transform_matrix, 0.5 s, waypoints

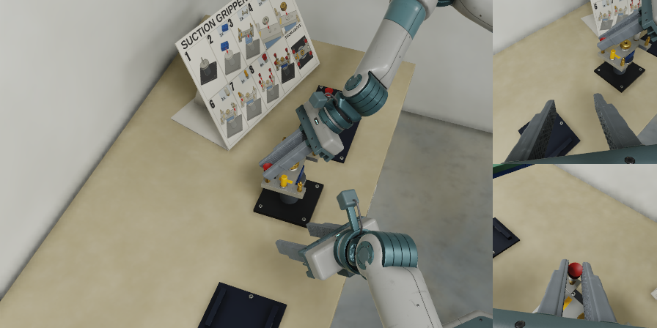R 707 57 1013, 61 42 -67, 57 -82 1, 20. L 579 263 1094, 60 -42 -68, -57 -82 0, 58. Base. Camera 428 942 2062, 23 -63 -75, -94 -35 1
right matrix: 0.545 0.572 0.613 0.707 0.385 -0.820 0.422 0.057 0.744 0.006 -0.668 1.013; gripper: 0.020
left matrix: 0.556 -0.574 0.601 0.579 -0.391 -0.819 -0.420 0.263 0.734 -0.001 -0.680 1.094; gripper: 0.058
base: 0.000 0.000 0.000

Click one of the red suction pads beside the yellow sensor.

right matrix: 0.563 0.573 0.596 0.707 0.396 -0.820 0.414 0.058 0.725 0.003 -0.689 1.016; gripper: 0.000
left matrix: 0.557 -0.574 0.600 0.582 -0.391 -0.819 -0.420 0.264 0.732 -0.001 -0.681 1.093
